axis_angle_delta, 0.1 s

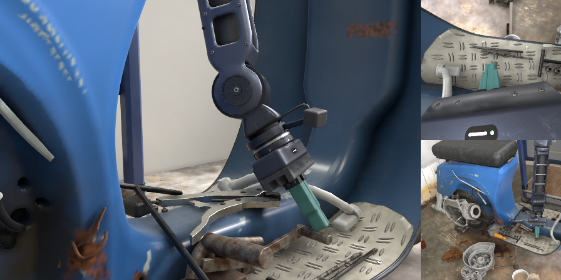R 198 -906 303, 20 -52 -83, -93 -36 1, 0. Camera -293 -1234 523, 64 75 -17, 76 -65 -1

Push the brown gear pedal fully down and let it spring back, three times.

position: -0.1 0.0 -0.4; rotation: 0.66 0.74 -0.11 0.7; gripper: 0.1
